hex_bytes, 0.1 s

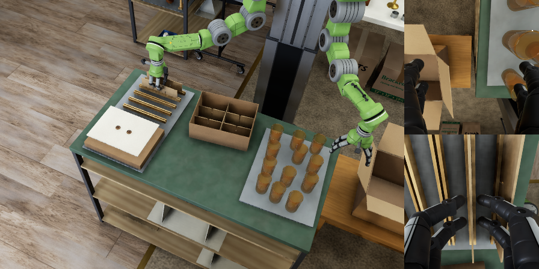R -169 1407 1387, 0 100 0, 42 0 91, 14, tips 18 -15 146, 18 15 146, -18 16 147, -18 -15 147. L 660 1305 912, 0 100 0, -91 0 42, 126, tips 18 74 147, 18 -74 147, -18 -74 147, -18 74 147. Base. Camera 1482, 3 79 61, 100 -3 0

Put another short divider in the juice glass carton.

7FB8027FF800800800E4580080D8008007F38008007E6800800814800800800800800800800000800800800800800800800800800800800800800800800
